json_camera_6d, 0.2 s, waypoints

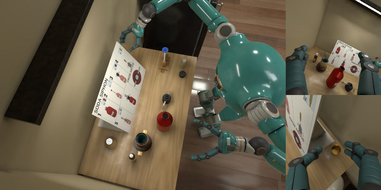R -92 -296 1239, -53 64 56, -67 -72 19, 57, tips 0 -38 145, 12 37 147, -12 36 147. L 213 180 839, -99 -7 15, 7 -100 0, 126, tips 0 75 145, 12 -74 147, -12 -74 147. Base. Camera 2028, -5 -38 -92
{"right": {"position": [-0.092, -0.296, 1.239], "rotation": [-0.524, 0.274, -0.807, -0.669, -0.718, 0.190], "gripper": 0.057, "thumb": [0.000, -0.038, 0.145], "index": [0.012, 0.037, 0.147], "middle": [-0.012, 0.036, 0.147]}, "left": {"position": [0.213, 0.180, 0.839], "rotation": [-0.155, -0.007, -0.988, 0.069, -0.998, -0.004], "gripper": 0.126, "thumb": [0.000, 0.075, 0.145], "index": [0.012, -0.074, 0.147], "middle": [-0.012, -0.074, 0.147]}, "base": [0.000, 0.000, 0.000]}

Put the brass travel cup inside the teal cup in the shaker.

{"right": {"position": [-0.109, -0.292, 1.271], "rotation": [-0.541, 0.257, -0.801, -0.643, -0.740, 0.197], "gripper": 0.057, "thumb": [0.000, -0.037, 0.145], "index": [0.012, 0.037, 0.147], "middle": [-0.012, 0.037, 0.147]}, "left": {"position": [0.213, 0.180, 0.839], "rotation": [-0.155, -0.006, -0.988, 0.069, -0.998, -0.004], "gripper": 0.126, "thumb": [0.000, 0.075, 0.145], "index": [0.012, -0.074, 0.147], "middle": [-0.012, -0.074, 0.147]}, "base": [0.000, 0.000, 0.000]}
